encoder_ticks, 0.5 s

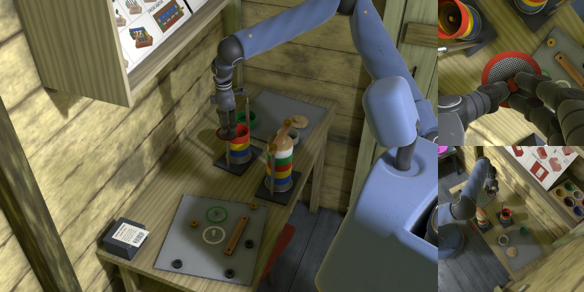R joints 130 21 -118 103 -69 33 17, 733 -41 324, 0 1 -100, -88 47 1, 1, tips 0 -13 177, 15 14 179, -15 8 177. Torso joints 637. Base. Camera -272 932 1432, 56 -52 -65, -71 -70 -5
3527,2284,706,3224,1264,2426,2247,1,0,-13,177,15,14,179,-15,8,177,637,0,0,2048

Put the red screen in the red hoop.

3548,2326,626,3135,1236,2448,2082,0,0,-7,175,15,6,176,-15,8,177,637,0,0,2048
